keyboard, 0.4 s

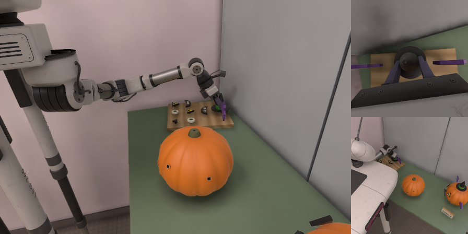R 188 421 929, 50 86 7, 16 -1 -99, 45. Base. Camera 476, -3 46 89, 100 6 0

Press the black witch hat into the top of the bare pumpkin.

> a8 r76 s17 e9 x10
